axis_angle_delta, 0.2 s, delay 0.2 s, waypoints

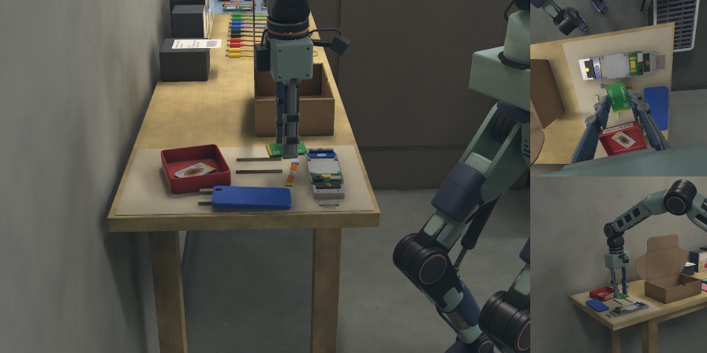R 601 -22 69, -4 -7 -100, 35 93 -8, 39. Camera 1170 873 524, -45 -77 -44, -86 51 -1

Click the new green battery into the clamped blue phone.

position: -2.8 1.2 -0.2; rotation: 0.01 -0.07 -1.00 40.1; gripper: 3.1
